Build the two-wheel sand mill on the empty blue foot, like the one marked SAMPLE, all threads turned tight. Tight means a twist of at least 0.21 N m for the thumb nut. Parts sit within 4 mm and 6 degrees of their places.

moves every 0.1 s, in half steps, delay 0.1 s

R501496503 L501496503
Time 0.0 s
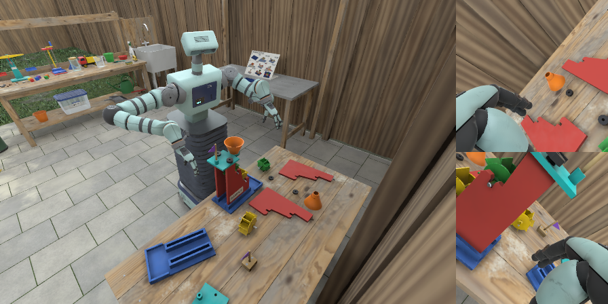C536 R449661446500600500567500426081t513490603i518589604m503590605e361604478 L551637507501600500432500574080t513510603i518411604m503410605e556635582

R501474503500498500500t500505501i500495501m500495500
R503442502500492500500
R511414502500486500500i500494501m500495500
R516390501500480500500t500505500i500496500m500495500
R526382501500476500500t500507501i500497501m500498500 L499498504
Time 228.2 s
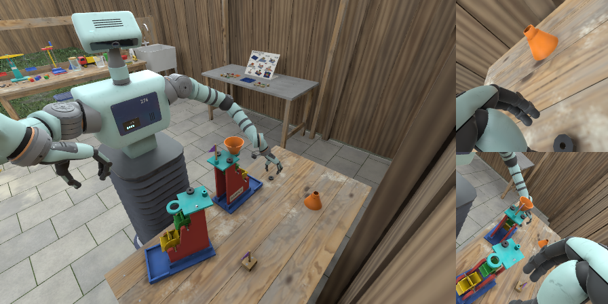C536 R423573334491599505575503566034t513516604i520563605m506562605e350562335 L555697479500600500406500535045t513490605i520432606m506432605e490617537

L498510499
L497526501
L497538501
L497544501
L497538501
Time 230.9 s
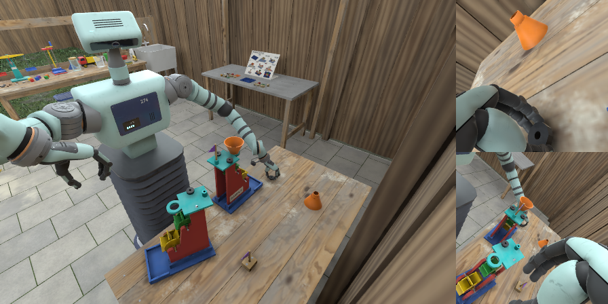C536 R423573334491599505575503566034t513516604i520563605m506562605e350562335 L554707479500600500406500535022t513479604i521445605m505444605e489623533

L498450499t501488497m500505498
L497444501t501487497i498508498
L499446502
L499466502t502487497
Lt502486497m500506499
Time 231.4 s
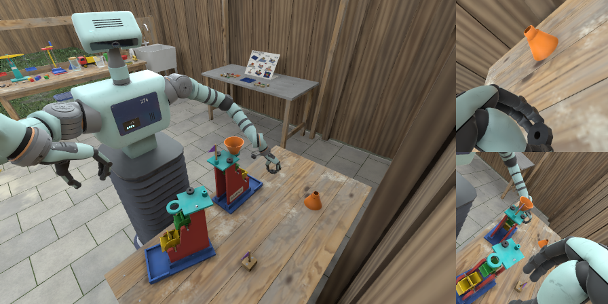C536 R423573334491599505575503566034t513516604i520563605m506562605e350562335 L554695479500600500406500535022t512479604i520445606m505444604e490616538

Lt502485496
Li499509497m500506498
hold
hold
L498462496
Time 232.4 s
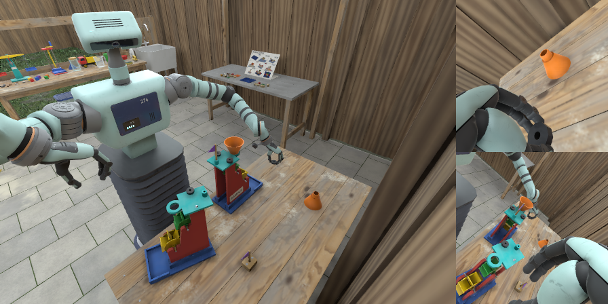C536 R423573334491599505575504566034t513516604i520563605m506562605e350562335 L555667473500600500406501535021t512479604i521446605m505444605e495602542

L500376461
L500376461
L501376464
L499376463
L497378462
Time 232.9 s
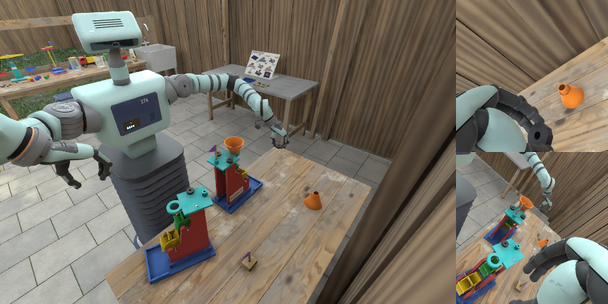C536 R423573334491599505575504566034t513516604i520563605m506562605e350562335 L555634462500600500406500535021t512479604i521446605m505444605e501586539

L497378462
L491382453
L483388444
L471400434
L459414423
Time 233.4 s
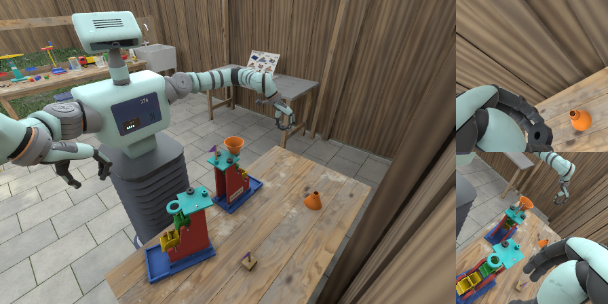C536 R423573334491599505575504566034t513516604i520563605m506562605e350562335 L553606450500600500406500535021t512479604i521446605m505444605e509577526

L445432411
L434452406498500499500
L426470403
L422484402
L421492404e507492398
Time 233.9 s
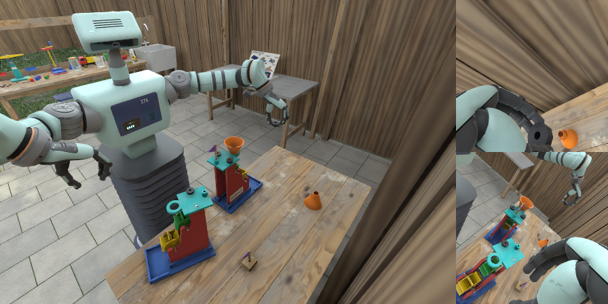C536 R423573334491599505575504566034t513516604i520563605m506562605e350562335 L534592421501600500406501535021t512479604i521446605m505444605e515572501

L421496404e499492395
L421498404e491486394
L419498403e482484393
L418500407e473488391
L417506409t503484496
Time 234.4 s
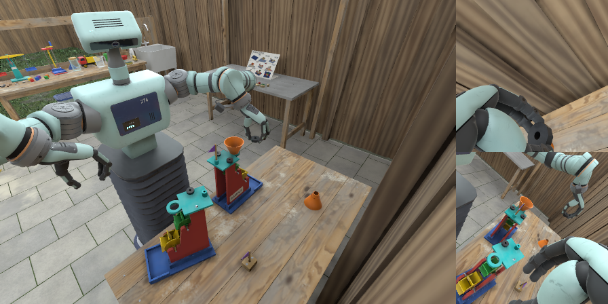C536 R423573334491599505575504566034t513516604i520563605m506562605e350562335 L514592397501600500406501535021t512479604i521446605m505444605e511568472

L414516414
L411526421
L409542435e454518419
L408558451e454532429
L412576469
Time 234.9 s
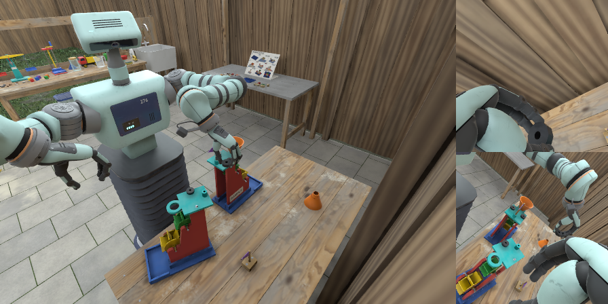C536 R422573334491599505575503566034t513516604i520563605m506562605e350562335 L487603373501600500406501535021t513479605i521445605m505444605e499569448

L416586484
L424596494
L433598498e469562471
L457584499e477564484
L480564501
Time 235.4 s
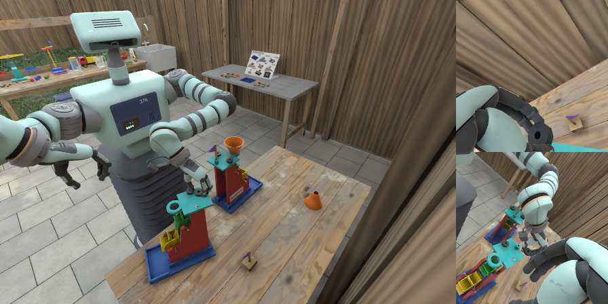C536 R422573334491599505575503566034t513516604i520563605m506562605e350562335 L469627370501600499406501535021t513479605i521445605m505444605e490583439

L492536504
L497510505
hold
hold
hold
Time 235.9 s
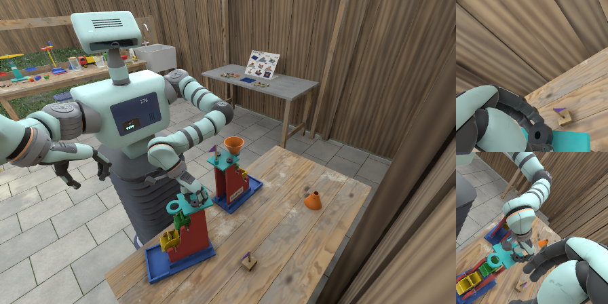C536 R422573334491600505575503566034t513516604i520563605m506562605e350562335 L467633370501600499406501535021t513479605i521445605m505444605e489586439

hold
L502496504
hold
L501498506
Lt501484496i498509498
hold
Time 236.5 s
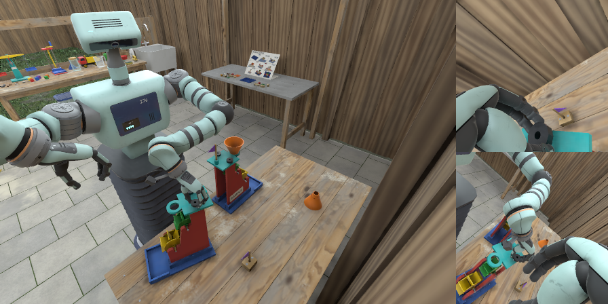C536 R423573334491600505575503566034t513516604i520563605m506562605e350562335 L468634370501600499406501535021t513479605i521445605m505444605e490586439

hold
L501498506499500502500
L504500508
L505502506501500503500
L502502504
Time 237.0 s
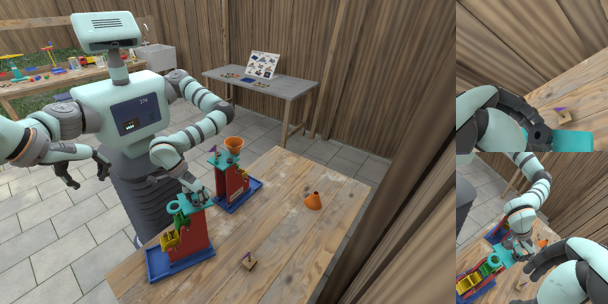C536 R423573334491600505575503566034t513516604i520563605m506562605e350562335 L468634371500600499406500535021t513479605i520445606m505444605e491587440

L499504504
L499506504498508499500
L501504503498546499500
L501502503500586500500
L501500506498604499500
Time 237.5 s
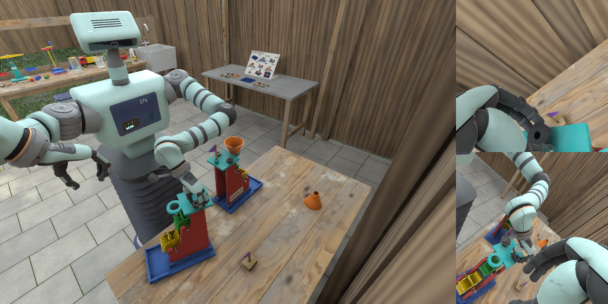C536 R422573334491600505575503566034t513516604i520563605m506562605e350562335 L468636371499600500430500571021t513479605i520445606m505445604e495592447

L501500506498610499500
L501500503498610499500
L502500501498610499500
L501500503498610499500
L502500504497608501500t499484496
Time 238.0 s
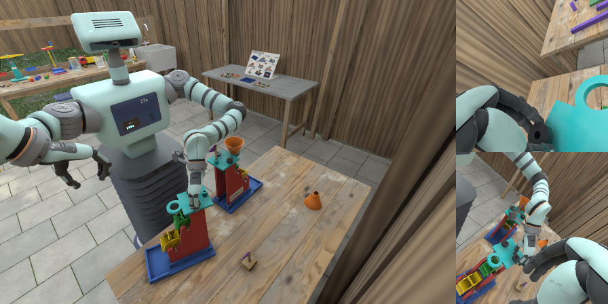C536 R422573334491600505575503566034t513516604i520563605m506562605e350562335 L468636371501600500516500599021t514479605i520445606m505445604e504595460

L503500502499608502500
L503500502499608502500
L502498501497608501500
L502498501497602501500
L501498503497564501500
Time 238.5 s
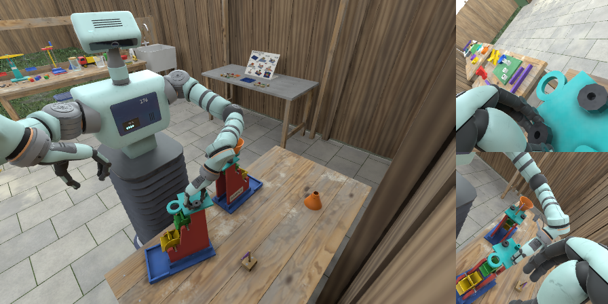C536 R422573334491600505575503566034t513516604i520563605m506562605e350562335 L468636371499600499591501540021t513479605i520445606m505444605e497596450

L499498504500524500500
hold
hold
L501498503
Lt500491498i499506498m500504499
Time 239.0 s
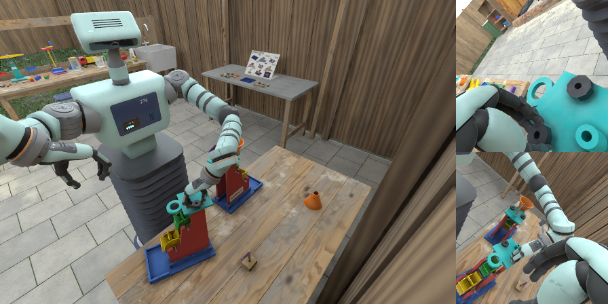C536 R423573334491600505575503566034t513516604i520563605m506562605e350562335 L468636371499600499595501531021t512478605i520445606m505444605e496595448

Lt500499500i500501500m500501500
L501500503498502499500t500501500i500499500m500499500
L501500503498500499500t500501500i500498500m500498500
L501498503500482500500t500502500i500498500m500498500
L502498504502440501500t500502500i500498500m500498500
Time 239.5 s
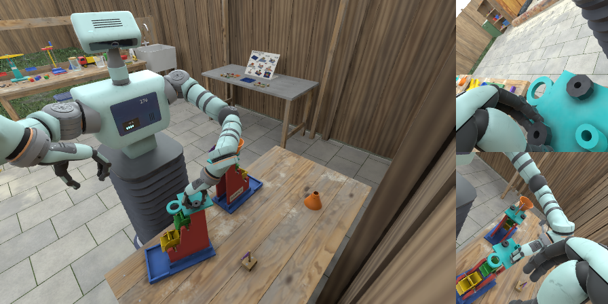C536 R422573334491600505575503566034t513516604i520563605m506562605e350562335 L468636371500600499593500536026t512480605i521442606m505441605e496596449

L501498506502404501500t500507500i499491500m500493500
L501496506499392502500i499489499m500491500
L499496504499392502500i499492499m500493500e525486537
L496496502499394502500t501502500i500498499m500498500
L496496502499392502500i500501500m500501500
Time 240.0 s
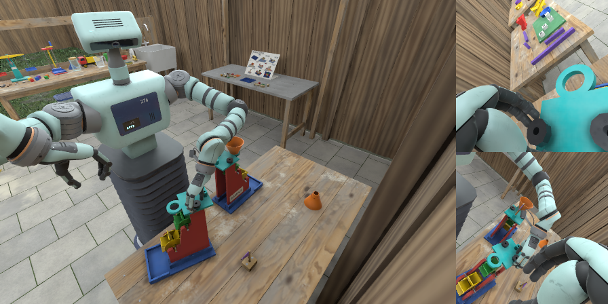C536 R423573334491600505575503566034t513516604i520563605m506562605e350562335 L468636371500600500513500599041t512487605i520432605m505433605e505593461

L499496502501390503500i500502500
L500498500501390503500t500494500i500504500m500504500
L500496500500390500500i500505500m500505500
L501496503501390498500i500505500m500505500
L501498503503390499500t500495500i500505500m500505500
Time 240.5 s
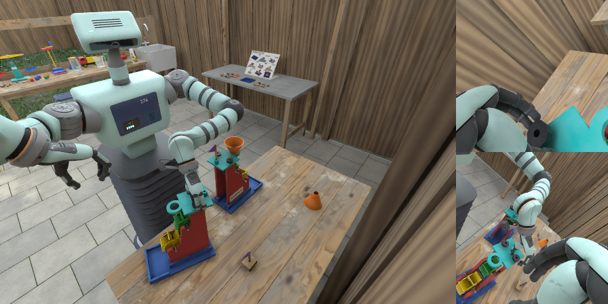C536 R423573334491599505575503566034t513516604i520563605m506562605e350562335 L468636371499600499421500562030t513482605i520438605m505439605e497589448

L498496503501408498500t500495500i500505500m500505500
L498492503501450498500t500500499i500505500m500505500
L499492504t500501500i500505500m500505500
Lt500497499i500501499m500501499
L501496506500502500500t501490498i500502499m500502498
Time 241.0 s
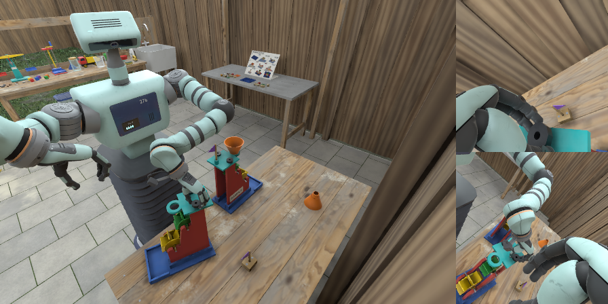C536 R423573334491599505575503566034t513516604i520563605m506562605e350562335 L468636371499600499406500533025t512481605i520443605m505443605e491585440

Lt501488497m500502498
L499496504500516500500t501488498i499504500m500504499
L501496503500558500500t501488497i499505499m500505499
L501496503498594499500t500488497m500506498
L501496506498606499500t500487497i499507498m500507498
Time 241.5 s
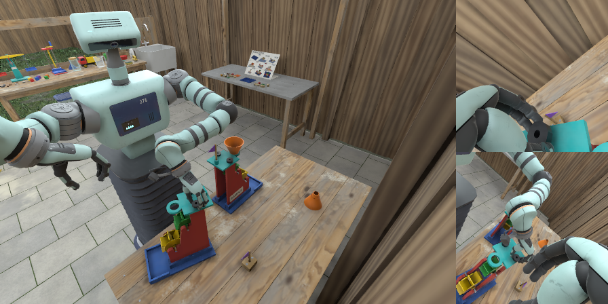C536 R422573334491600505575503566034t513516604i520563605m506562605e350562335 L468636371499600500426500567022t514477604i520443605m505443605e497590447

L501496506498610499500t499487496
L501496503497610501500
L501496503497610501500
L502496501497610501500
L502496501497610501500
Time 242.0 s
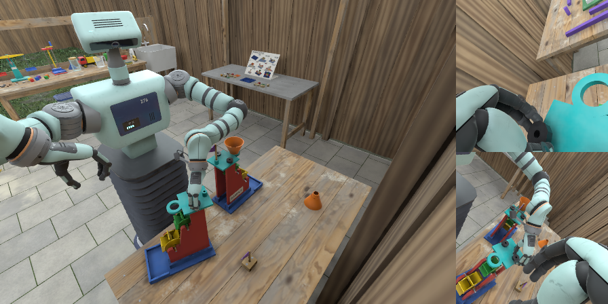C536 R422573334491600505575503566034t513516604i520563605m506562605e350562335 L468636371500600500530500595022t514477604i520443605m505443605e505594461

L502496501497608501500
L501496503497610501500
L501496503500610500500
L499494502499592502500t499492498i499504499m500504498
L498494503497552501500t500499500i500501500m500501500
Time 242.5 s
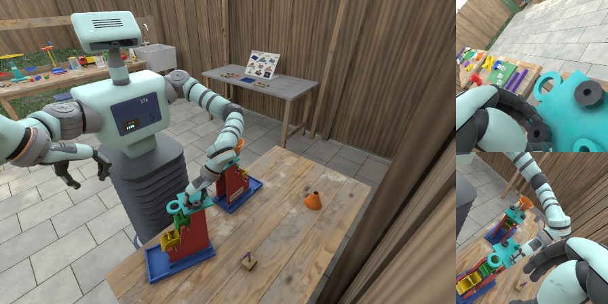C536 R423573334491599505575503566034t513516604i520563605m506562605e350562335 L468636371499600499593501537022t514477604i520443605m505442605e497595450

Lt500501500i500499500m500499500
L499494504500504500500t500501500i500498500m500498500
Lt500502500i500498500m500498500
Lt500502500i500497500m500498500
Lt500507500i500493500m500494500
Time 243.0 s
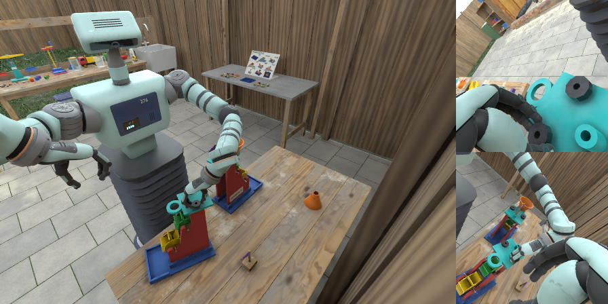C536 R423573334491600505575503566034t513516604i520563605m506562605e350562335 L468635371499600499596501529027t514480604i520440605m505440605e496594448

Lt499507500i500495500
Li500496500
hold
L499498504500468500500
L499498504501422498500
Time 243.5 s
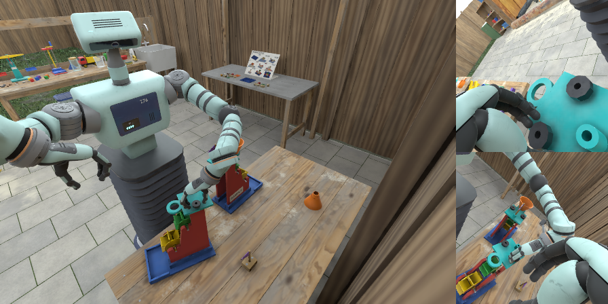C536 R423573334491599505575503566034t513516604i520563605m506562605e350562335 L468636371500600499592501538039t513487604i520434605m505434605e497595450

L501496506500398500500
L501496506499392502500
L499496504501392503500e521480529
L498498503501392503500
L497498501499392502500
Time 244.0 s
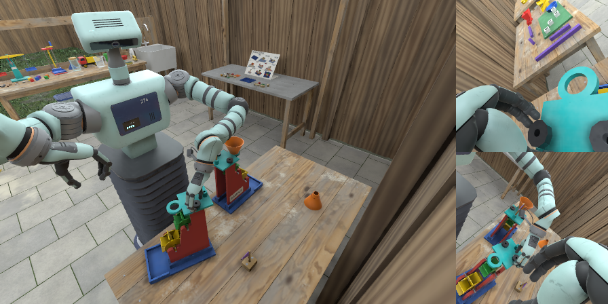C536 R423573334491600505575503566034t513516604i520563605m506562605e350562335 L468636372500600500507500600040t513487604i520434605m505434605e505591461

L498496499499390502500t500499500i500501500m500501500
L502496501500388500500t500495500i500505500m500505500
L502496501500390500500
L501496503500390500500t500495500i500505500m500505500
L501498503503392499500t500496500i500505500m500505500
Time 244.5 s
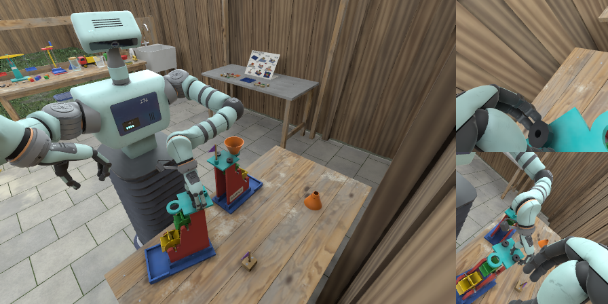C536 R423573334491599505575503566034t513516604i520563605m506562605e350562335 L468636371499600498418500557029t513482604i520440605m505440605e497587447

L499496502503422499500t500496500i500505500m500505500
L499496502501464498500t500496500i500505500m500505500
Lt500496500i500505500m500501500
L501498506t500499500i500501500m500502500
Lt501493498i499503499m500504498
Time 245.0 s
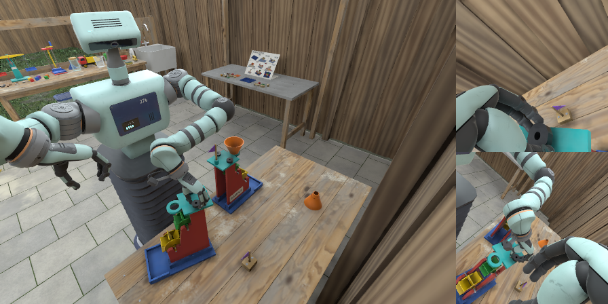C536 R423573334491600505575503566034t513516604i520563605m506562605e350562335 L468636371500600499406500534024t513480605i520444606m505443606e491583439

Lt501487496i499505498m500507497
L499498502500530500500t501484496i499506498m500507497
L501498503500576500500i499507498m500507497
L502496504498602499500
L501496506498608499500e549528570
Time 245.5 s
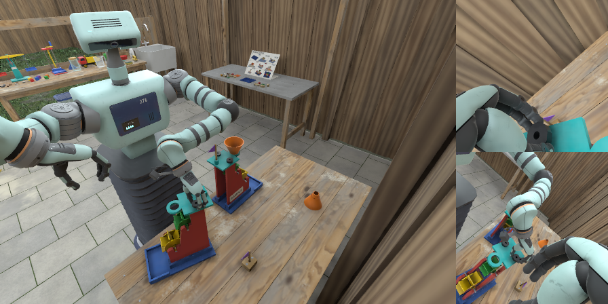C536 R422573334491600505575503566034t513516604i520563605m506562605e350562335 L468636371499600500432500573021t514478604i520444605m505444605e498589449

L501496506498610499500
L501496503497610501500
L502496501497610501500
L502496501498610499500
L502496501497608501500
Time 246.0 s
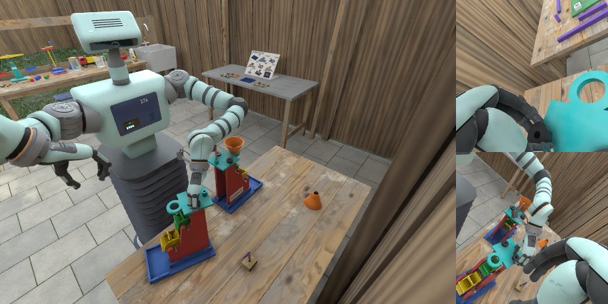C536 R422573334491600505575503566034t513516604i520563605m506562605e350562335 L468636371501600500539500592021t515478604i520444605m505444605e505591460

L502496501499608502500
L502496501499608502500
L501496503499608502500t498488496i499506498m500507498
L498496503499578502500t499494499i500503499m500503499
L498496503499536502500t500501500i500501500m500500499
